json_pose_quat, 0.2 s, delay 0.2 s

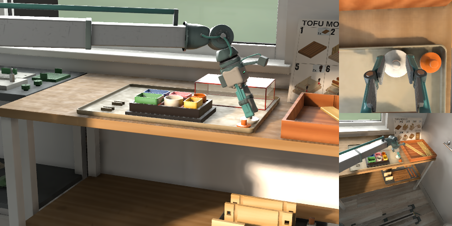R 503 -921 41, 0 -43 -90, -100 -1 0, 36. Base. Camera -1052 -1285 467, 90 36 -27, 37 -93 0
{"arm": {"position": [0.503, -0.921, 0.041], "rotation": [0.156, 0.692, -0.687, 0.157], "gripper": 0.036}, "base": [0.000, 0.000, 0.000]}

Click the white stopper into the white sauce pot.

{"arm": {"position": [0.503, -0.921, 0.036], "gripper": 0.000}}
